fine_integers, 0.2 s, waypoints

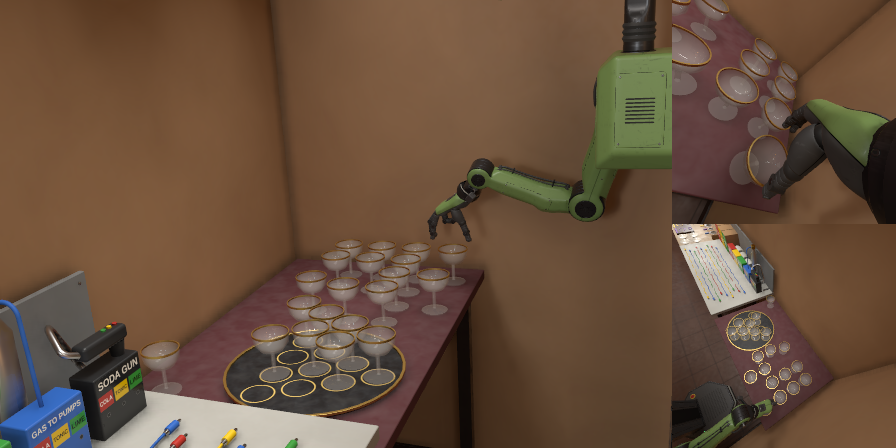R 531 -296 145, -3 -17 -98, 98 -19 0, 93, tips 15 -7 124, 24 101 126, 6 101 125, -10 40 66. Base. Camera 88 1657 774, 36 -89 -28, -93 -36 -8
53061,-29645,14511,23363,19195,-2056,9329,1473,-726,12436,2352,10097,12553,626,10108,12530,-978,4007,6633,0,0,0

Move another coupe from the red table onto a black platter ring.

52936,-29669,14584,23359,19163,-2065,9293,1480,-714,12440,2346,10092,12555,622,10084,12528,-977,4071,6644,1,0,-22
